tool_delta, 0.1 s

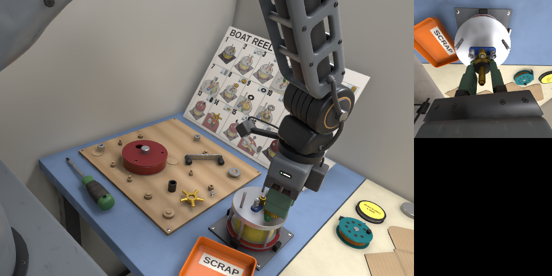R 180 357 408, 0 100 0, 52 0 85, 28. Base. Camera 455, 8 52 85, 99 -15 0

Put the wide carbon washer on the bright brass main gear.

R500500503500500500496 B500500500
